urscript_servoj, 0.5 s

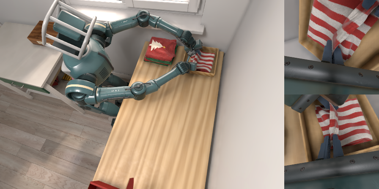R joints 82 -6 -95 34 -68 37 -50, 672 136 57, 39 64 -66, 92 -31 24, 8. L joints 93 23 -110 50 -94 50 -60, 724 228 52, 52 2 -85, -85 7 -52, 2. Torso joints 290. Base. Camera 525 -567 1045, -17 41 -89, 99 9 -14
servoj([1.4317, -0.1129, -1.6538, 0.5869, -1.1944, 0.6386, -0.8693]) # right
rq_move(236) # right
servoj([1.6146, 0.4008, -1.9141, 0.8800, -1.6462, 0.8783, -1.0438]) # left
rq_move(250) # left
set_torso([0.290])
set_base([0.000, 0.000, 0.0000])

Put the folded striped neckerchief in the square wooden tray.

servoj([1.4072, -0.1403, -1.6200, 0.5197, -1.1618, 0.6824, -0.9353]) # right
rq_move(242) # right
servoj([1.6189, 0.3987, -1.9543, 0.8825, -1.6170, 0.8562, -1.0398]) # left
rq_move(253) # left
set_torso([0.291])
